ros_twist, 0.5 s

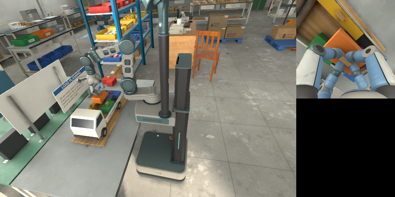R 463 92 216, 1 0 -100, 2 -100 0, 23, tips 0 -22 156, 12 0 153, 0 21 156, -13 0 152. Base. Camera -178 913 848, 23 -76 -61, -97 -23 -8

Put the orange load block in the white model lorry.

twist: {linear: {x: 0.000, y: 0.001, z: -0.052}, angular: {x: 0.00, y: 0.00, z: 0.00}}
gripper: {position: 0.009}
thumb: {thumb_x: 0.000, thumb_y: 0.000, thumb_z: 0.000}
index: {index_x: 0.000, index_y: 0.000, index_z: 0.000}
middle: {middle_x: 0.000, middle_y: 0.000, middle_z: 0.000}
ring: {ring_x: 0.000, ring_y: 0.000, ring_z: 0.000}
cmd_vel: {linear: {x: 0.000, y: 0.000}, angular: {z: 0.000}}
